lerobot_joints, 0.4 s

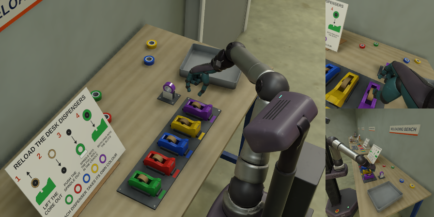R joints 81 32 30 83 31 65 -60, 425 -338 115, 2 37 -93, 100 0 2, 18, tips 15 23 124, 16 69 125, 6 43 73, -10 40 65, -21 39 59. Torso joints 565. Base. Camera -155 934 1440, 35 -61 -72, -87 -50 0
{"j1.pos": 80.7, "j2.pos": 31.7, "j3.pos": 30.2, "j4.pos": 82.5, "j5.pos": 30.6, "j6.pos": 65.1, "j7.pos": -60.2, "grip.pos": 19, "thumb_x.pos": 15.2, "thumb_y.pos": 22.8, "thumb_z.pos": 123.7, "index_x.pos": 15.5, "index_y.pos": 69.3, "index_z.pos": 124.9, "middle_x.pos": 6.2, "middle_y.pos": 43.4, "middle_z.pos": 73.3, "ring_x.pos": -9.7, "ring_y.pos": 40.1, "ring_z.pos": 65.4, "little_x.pos": -21.3, "little_y.pos": 39.4, "little_z.pos": 58.8, "t1.pos": 564.9, "forward.pos": 0.0, "left.pos": 0.0, "turn_left.pos": 0.0}

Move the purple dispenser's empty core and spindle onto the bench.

{"j1.pos": 82.5, "j2.pos": 30.2, "j3.pos": 30.4, "j4.pos": 89.9, "j5.pos": 31.1, "j6.pos": 58.2, "j7.pos": -66.5, "grip.pos": 25, "thumb_x.pos": 15.2, "thumb_y.pos": 19.8, "thumb_z.pos": 123.9, "index_x.pos": 15.5, "index_y.pos": 74.0, "index_z.pos": 125.1, "middle_x.pos": 6.2, "middle_y.pos": 43.5, "middle_z.pos": 74.5, "ring_x.pos": -9.7, "ring_y.pos": 40.1, "ring_z.pos": 66.4, "little_x.pos": -21.0, "little_y.pos": 38.5, "little_z.pos": 59.8, "t1.pos": 565.0, "forward.pos": 0.0, "left.pos": 0.0, "turn_left.pos": 0.0}
